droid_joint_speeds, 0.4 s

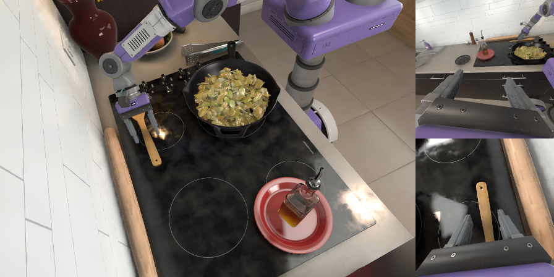R joints 83 62 -21 42 59 69 65, 158 -766 30, 58 0 -82, 1 -100 0, 57. L joints 10 18 -1 117 59 61 28, 434 79 322, 18 -91 -38, -94 -5 -33, 94. Torso joints 365. Camera 656 -731 670, -52 17 -84, 40 91 -7

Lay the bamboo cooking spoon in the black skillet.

[-0.01, 0.05, 0.00, -0.06, 0.00, -0.01, 0.03, 0.48, 0.00, 0.00, 0.00, 0.00, 0.00, 0.00, 0.00, 0.00, 0.000]
